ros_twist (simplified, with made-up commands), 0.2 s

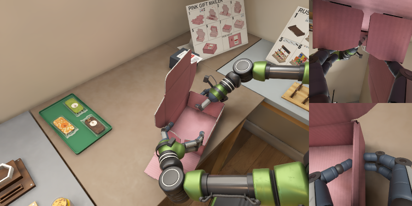R 476 -100 23, 59 15 -79, 10 -99 -11, 18, tips 0 -22 128, 12 13 129, -12 13 129. L 441 103 82, 0 -97 -23, 100 2 -9, 100, tips 0 59 145, 12 -58 146, -12 -58 147. Base. Camera 302 547 692, 36 -59 -72, -85 -53 1

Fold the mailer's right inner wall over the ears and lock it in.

right_twist: {linear: {x: 0.000, y: 0.000, z: 0.000}, angular: {x: 0.00, y: 0.00, z: 0.00}}
right_gripper: {position: 0.003}
right_thumb: {thumb_x: 0.000, thumb_y: 0.005, thumb_z: 0.000}
right_index: {index_x: 0.000, index_y: -0.007, index_z: 0.000}
right_middle: {middle_x: 0.000, middle_y: -0.006, middle_z: -0.003}
left_twist: {linear: {x: 0.000, y: 0.000, z: 0.000}, angular: {x: 0.00, y: 0.00, z: 0.00}}
left_gripper: {position: 0.101}
left_thumb: {thumb_x: 0.000, thumb_y: 0.000, thumb_z: 0.000}
left_index: {index_x: 0.000, index_y: 0.000, index_z: 0.000}
left_middle: {middle_x: 0.000, middle_y: 0.000, middle_z: 0.000}
cmd_vel: {linear: {x: 0.000, y: 0.000}, angular: {z: 0.00}}
